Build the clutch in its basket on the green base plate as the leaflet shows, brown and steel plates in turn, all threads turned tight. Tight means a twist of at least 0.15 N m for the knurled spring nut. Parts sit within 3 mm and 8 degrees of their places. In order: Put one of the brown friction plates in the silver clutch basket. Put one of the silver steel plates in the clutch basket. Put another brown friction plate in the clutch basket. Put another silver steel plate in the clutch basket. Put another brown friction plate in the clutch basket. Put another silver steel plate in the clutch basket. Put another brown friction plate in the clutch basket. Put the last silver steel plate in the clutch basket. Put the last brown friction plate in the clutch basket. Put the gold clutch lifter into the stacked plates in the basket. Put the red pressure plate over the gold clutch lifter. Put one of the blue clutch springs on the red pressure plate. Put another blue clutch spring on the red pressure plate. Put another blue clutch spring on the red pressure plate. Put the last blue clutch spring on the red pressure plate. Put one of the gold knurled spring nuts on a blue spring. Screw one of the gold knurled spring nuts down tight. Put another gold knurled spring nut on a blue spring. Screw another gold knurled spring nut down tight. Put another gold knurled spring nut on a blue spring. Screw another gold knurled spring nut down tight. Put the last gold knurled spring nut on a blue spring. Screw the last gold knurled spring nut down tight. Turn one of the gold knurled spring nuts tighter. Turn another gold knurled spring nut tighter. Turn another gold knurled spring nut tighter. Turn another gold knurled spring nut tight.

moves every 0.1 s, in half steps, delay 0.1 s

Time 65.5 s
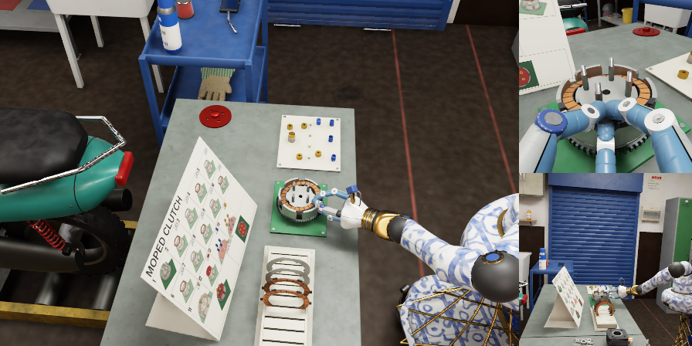C549 R535781468419523554557553563000t500494646i507503645m491506647e612717375

hold
R500500500494500492500t500508496i491495495m511492494
R500500500488500484500t500503499i497498498m504497498
R500500500486500478500t500499500i501500500m499500500e487412542
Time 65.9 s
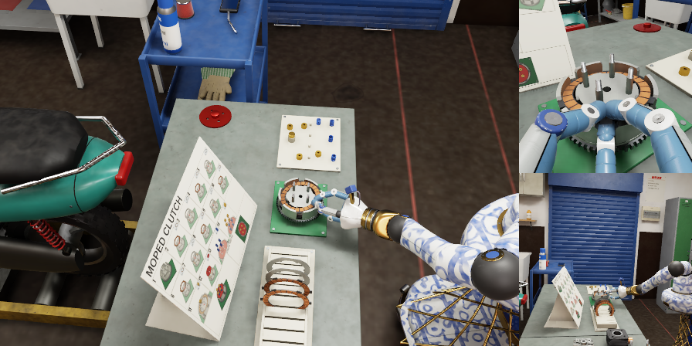C549 R535781467419526553558553562001t500494646i507503645m491506647e612716375

R500498498484500478500t500499500i501501500m499500500e487400558
R500498498484500480500t500498499i502501499m499501499
R502496498488498482500t500498500i502501500m499500499e497424550
R506496494492498488500t500493500i505503500m496502499
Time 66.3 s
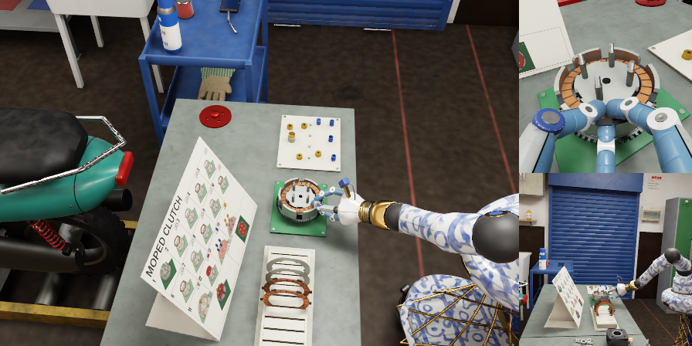C549 R536782467425544549566549556006t500491646i509504645m488508647e609698385

R510496492494500492500t500492500i505503501m494502499e506460522
R516496488t500494500i504503501e508466518
R522492484496500496500e514458520
R522472478492502496500m501499500e530436526
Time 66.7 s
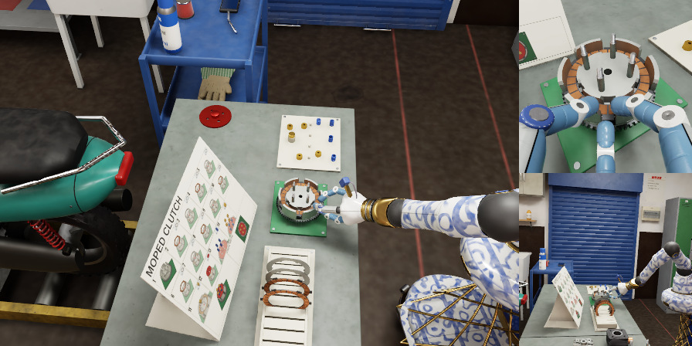C549 R538781466427549548569548555017t500484646i513507646m484510646e610689390

R518452468488506498500m502499500e548418531
R505456460478512498500e549420539
R491472454470516498500e539436541
R481480452466520498500e529452536
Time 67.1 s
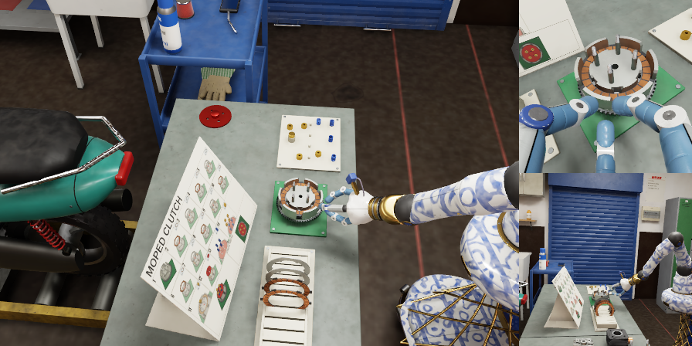C549 R541773458431556545572553544018t500483646i514508646m485509646e619674397

R481482452464520499500
R481482452464520499500
R481484452464518497500
R481482450464518497500
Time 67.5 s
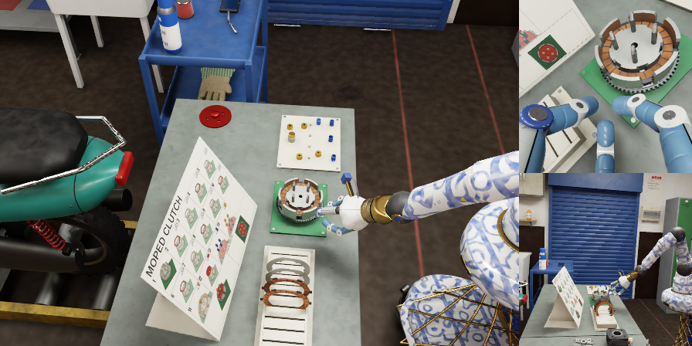C549 R538771449437567540577560522018t500483646i514508646m485509646e624667401

R483482454464520499500
R483482454464520499500
R483484454464520499500
R483484454466520498500
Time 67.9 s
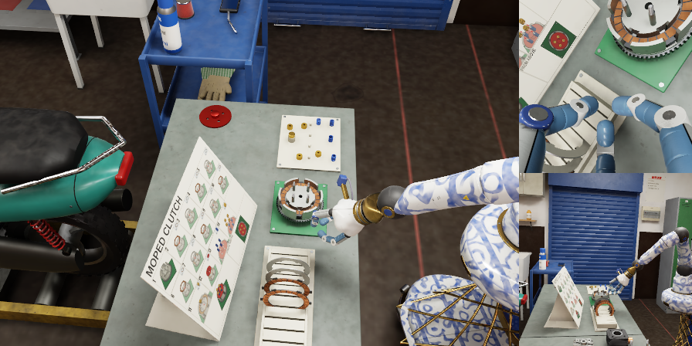C549 R534767437444578527579560491018t500483646i514508646m485509646e628666397

R481484454466518498500
R481484454464518499500
R483484454464520499500
R483484454464518499500
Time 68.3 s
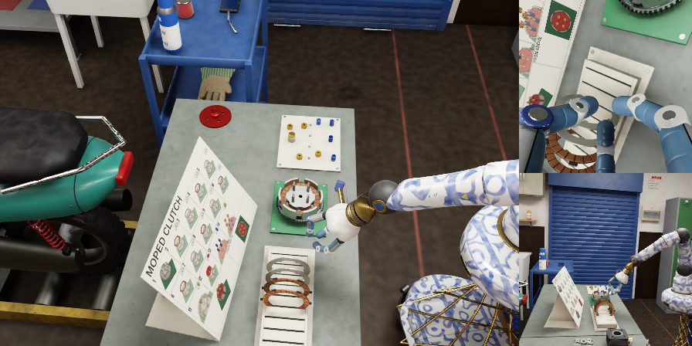C549 R531764427448584514577554465018t500483646i514508646m485509646e628668395

R481486456466516498500
R482498468472514498500
R482508476482510498500
R488508486490506500500
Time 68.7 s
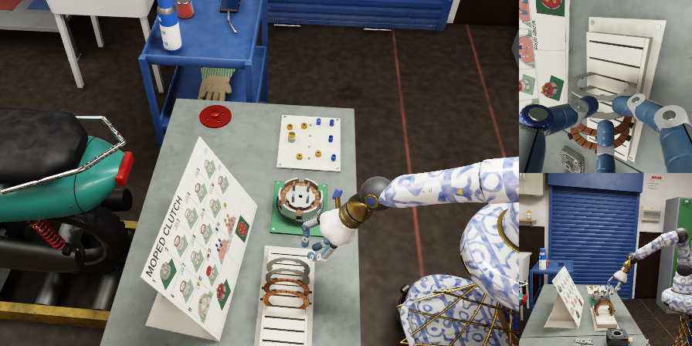C549 R527762419450586502573544447018t500483646i514508646m485509646e626668396

hold
hold
hold
Re498496510
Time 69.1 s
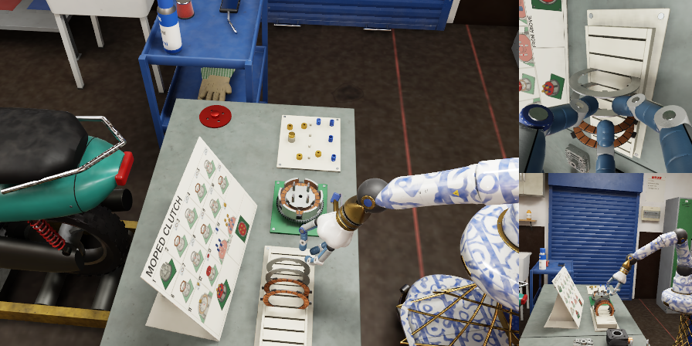C549 R526763417450586499572541443018t500483646i514508646m485509646e625669397

Re496484530
R500500502e495476546
Re495476552
Re497480550
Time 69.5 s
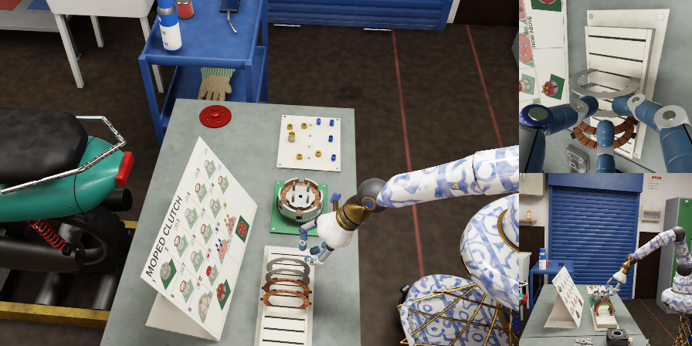C549 R526763417450586499571541443018t500483646i514508646m485509646e624666402

R500498498e497484546
Re497488538
hold
hold
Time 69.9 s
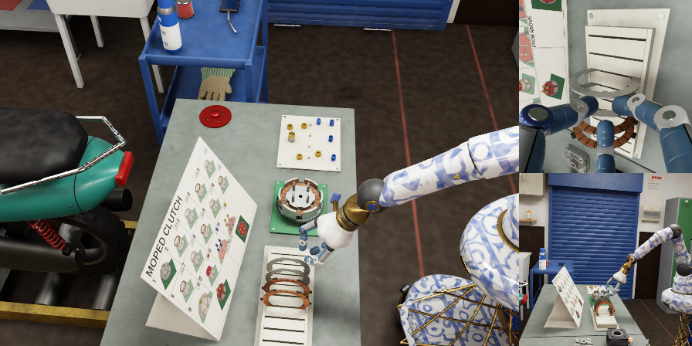C549 R526763417450586499571541443018t500483646i514508646m485509646e624662411

hold
R490518500
R478536500498500502500
R476542502e466526496
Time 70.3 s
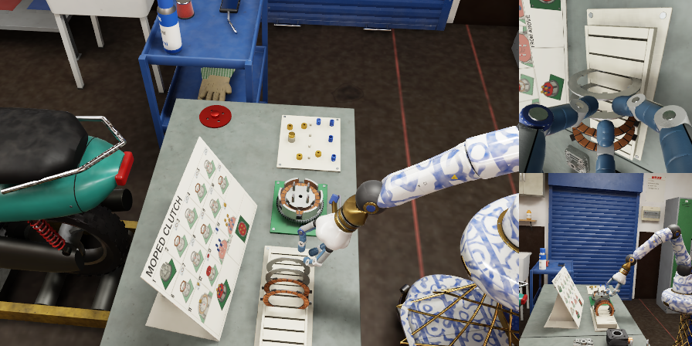C549 R524766417450586499571541443018t500483646i514508646m485509646e623663412

R482532502e474522494
R490516498e486512498
Re494504502
hold
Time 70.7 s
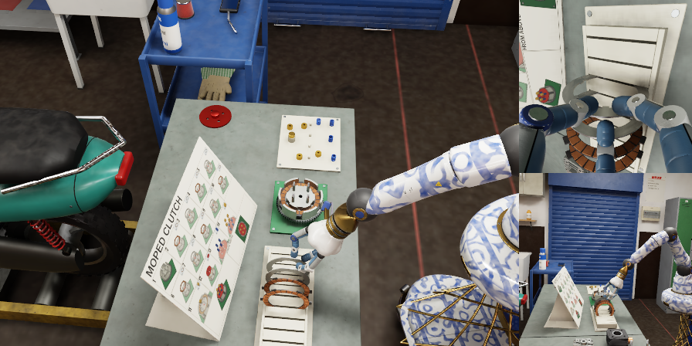C549 R521771417449586499571541443018t500483646i514508646m485509646e617667411

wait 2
Rt500502500i498499500m501499500
Rt500505500i496498500m503498500
hold
Rt500505500i496498500m504498500
Rt500505500i496498500m504498500
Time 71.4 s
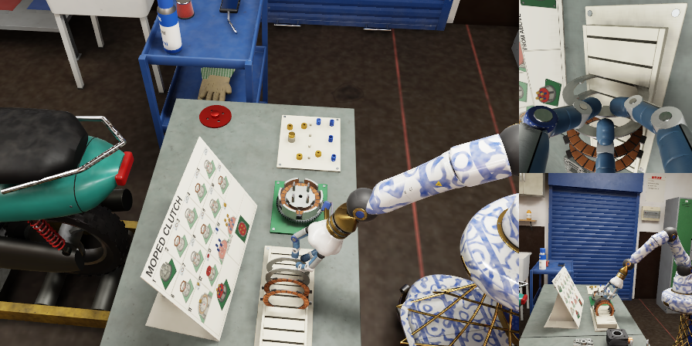C549 R521771417449586498571541443011t500487646i511506646m487508646e617667412

Rt500505500i496498500m504498500
Rt500505500i496498500m504498500
Rt500499500i496497500m499500500
Rt500502498i497498498m503498498
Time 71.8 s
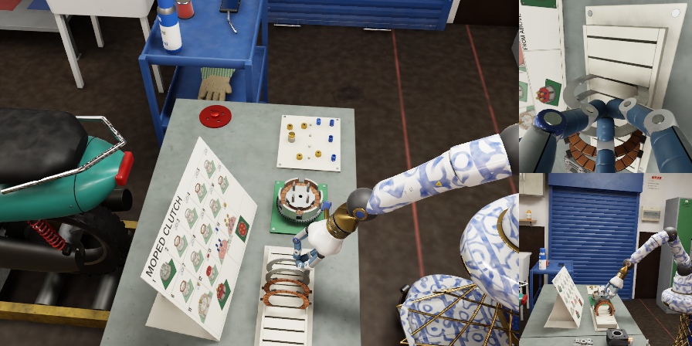C549 R521771417449586498571541443003t500492647i507504647m490506647e617667412

Rt500507496i492495495m509495495
Rt500511494i488493491m514492492
R500500500500502500500t500511494i487493491m514492492
R500496500
R500474500502502500500
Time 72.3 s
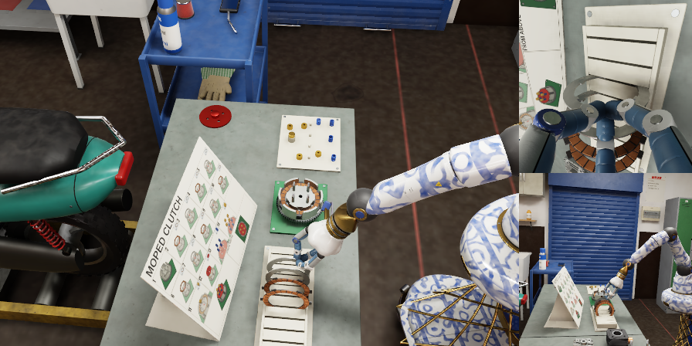C549 R521771417449586499571541443000t500493646i506503646m491505646e617667411

R500450502508502500500
R504438510516500500500
R506440522524498502500e537500443
R510452534532494504500e535510435
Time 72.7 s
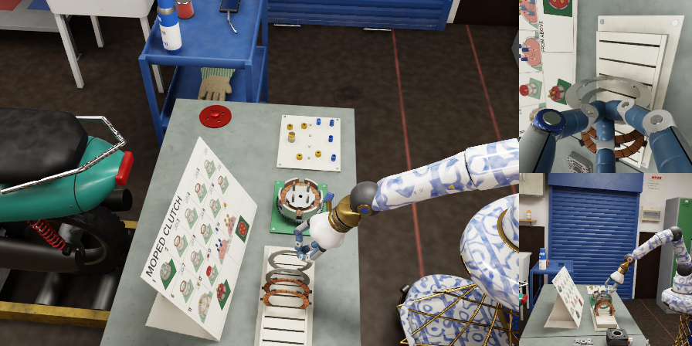C549 R522761418449586505571546446000t500493646i506503646m491505646e622666406

R513466536536490503500e531516436
R513476540538488503500e525522440
R513482542538488505500e523526442
R513484542538488505500e521528448
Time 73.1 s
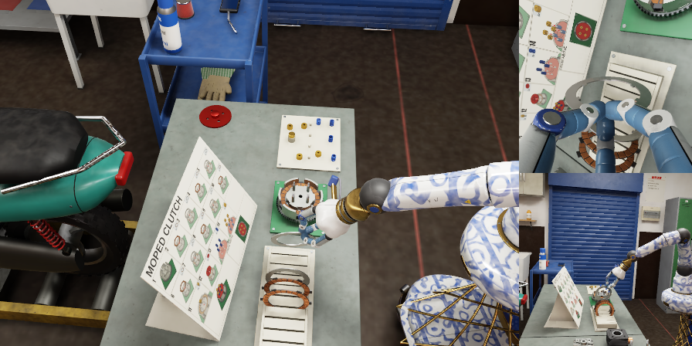C549 R524755426446582520572557462000t500493646i506503646m491505646e628668394

R513486542538488505500e517526456
R513492542538490505500e513528458
R515496542538490505500e511528460
R515498542536488503500e508526466
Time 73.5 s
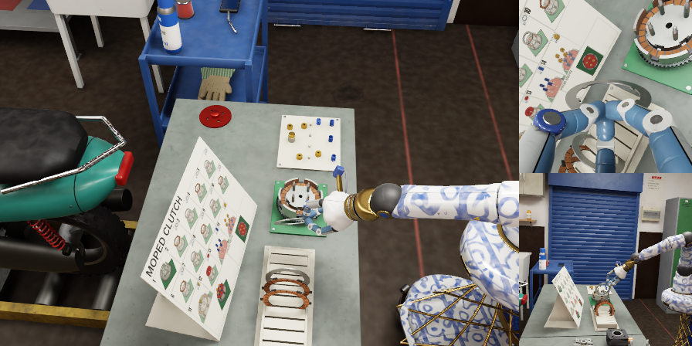C549 R526751436439570538572569488000t500493646i506503646m491505646e632673385

R515500542536488503500e504526472
R513506542536488505500e500526476
R513510540536488505500e496524482
R515514542538490505500e490524486
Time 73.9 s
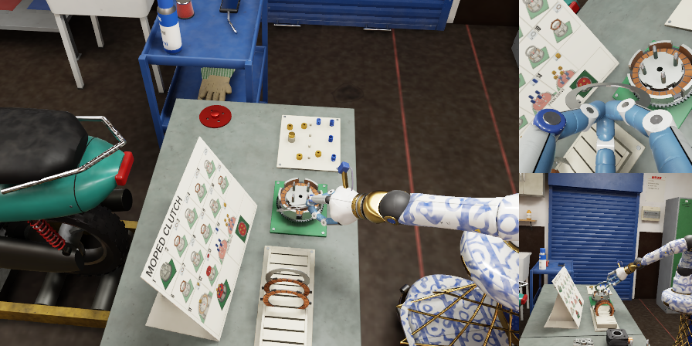C549 R529752445433556549569571513000t500493646i506503646m491505646e633677380

R515518542536488505500e484528486
R515520542536488503500e478536484
R515526540536488503500
R515528542536488505500
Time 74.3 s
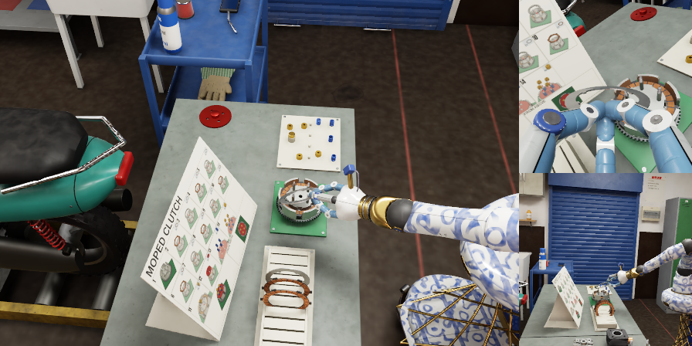C549 R531755453428542555566567534000t500493646i506503646m491505646e630683377

R513532542536488505500
R513536544536488505500
R513540542534488504500
R512538534526492504500
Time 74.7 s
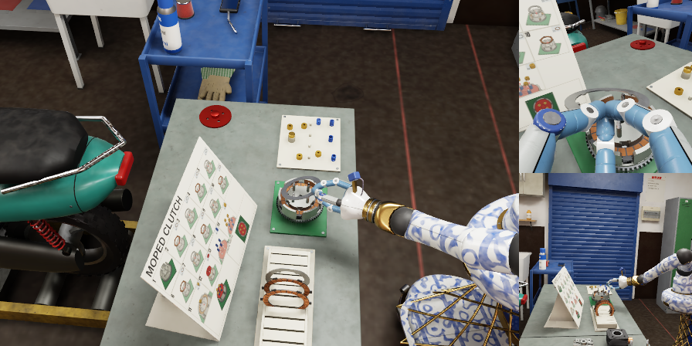C549 R534762463421522557559556559000t500493646i506503646m491505646e622697374

R508534524518494504500e476578492
R506522510510496502500e490550492
R502508504
hold
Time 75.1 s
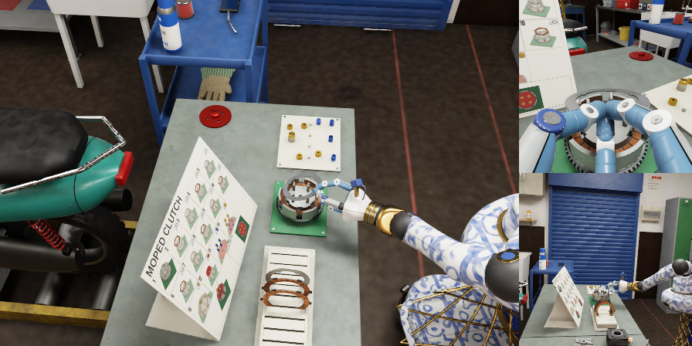C549 R535768467419514556555550567000t500493646i506503646m491505646e616712372

hold
R498510502504500508500
R500522502506498514500
R500534502506496514500
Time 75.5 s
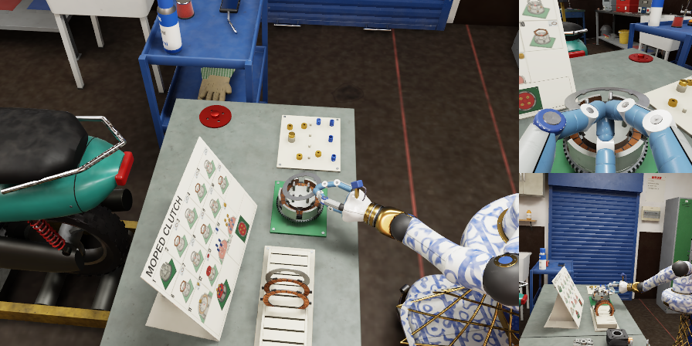C549 R535769467418510556553550568000t500493646i506503646m491505646e616715372

R500540502504498510500
R500538500
R500528500502500502500
R502514500
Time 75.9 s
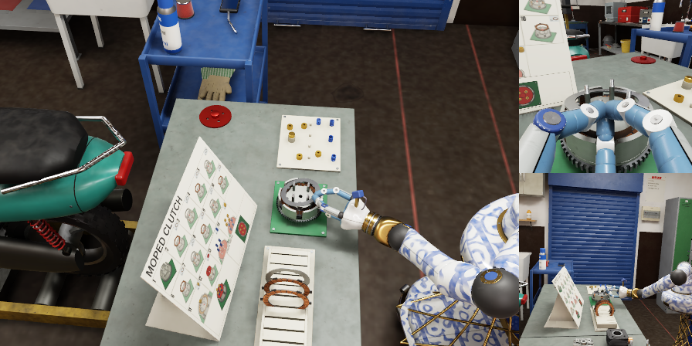C549 R535777467417504555549552570000t500493646i506503646m492505646e615728372

hold
R500500500
hold
R500500500498500498500t500508496i491495494m510494494
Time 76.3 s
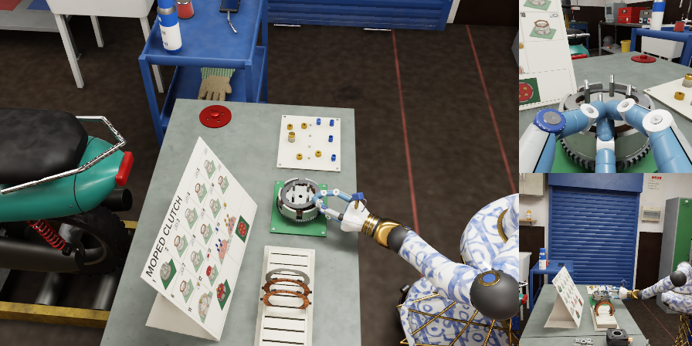C549 R536778467417504555549551570000t500493646i506503646m491505646e615730372

R500500500494500492500t500503499i497498498m503498498
R500500500490500486500t500499500i501500500m499500500
R502500500486500480500t500499500i501501500m499501500
R500502500484498478500t500498500i501501500m499501500e488426520
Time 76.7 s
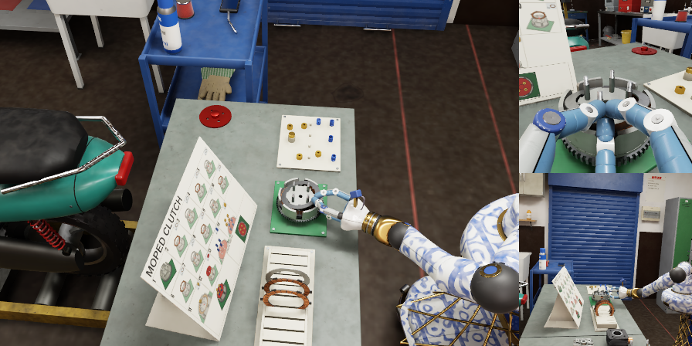C549 R535779467417510555552551568002t500492646i507503646m490506646e614724373

R502502500484498480500t500498499i502501499m498501499
R502502498488500482500t500494500i505503500m495502500
R506504494492500488500t500493500i506504500m494503500
R510504492496500492500i505503501m494503501
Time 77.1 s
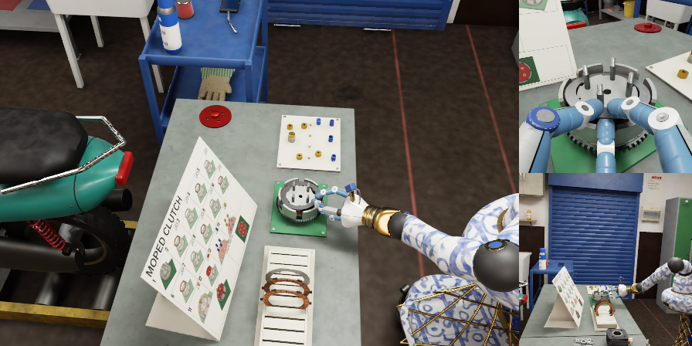C549 R536779467420529553559550563011t500487646i510506646m487508646e612711377

R516502490496500496500m495502500
R520494484496500496500
R522472474494502496500m501499500
R517454462488504498500m503498500
